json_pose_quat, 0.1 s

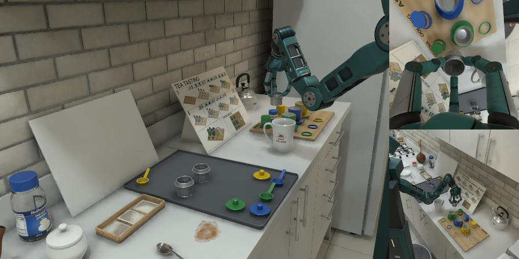R 167 -484 186, 0 0 -100, 27 96 0, 44, tips 0 -29 152, 26 15 153, -27 16 153. Base. Camera 899 746 539, -27 -90 -34, -95 30 -5
{"arm": {"position": [0.167, -0.484, 0.186], "rotation": [0.001, 0.137, 0.991, -0.001], "gripper": 0.044, "thumb": [0.000, -0.029, 0.152], "index": [0.026, 0.015, 0.153], "middle": [-0.027, 0.016, 0.153]}, "base": [0.000, 0.000, 0.000]}

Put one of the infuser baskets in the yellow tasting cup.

{"arm": {"position": [0.119, -0.513, 0.185], "rotation": [0.000, 0.188, 0.982, -0.001], "gripper": 0.029, "thumb": [0.000, -0.019, 0.149], "index": [0.014, 0.008, 0.148], "middle": [-0.015, 0.008, 0.148]}}
